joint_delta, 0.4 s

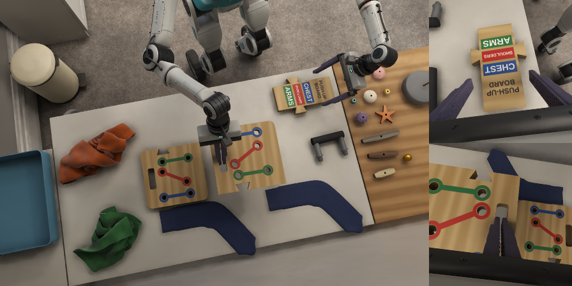R joints 67 37 -40 75 -138 94 33, 668 -369 167, 46 -15 -87, -28 -96 1, 4. L joints 64 20 -46 56 82 -96 -77, 570 105 64, -13 -51 -85, -97 25 0, 122. Torso joints 325. Base. Camera 781 -445 1282, -16 7 -99, 43 90 0

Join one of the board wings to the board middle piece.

R497504507505506498502526 L472485494500488530498500 B500500500
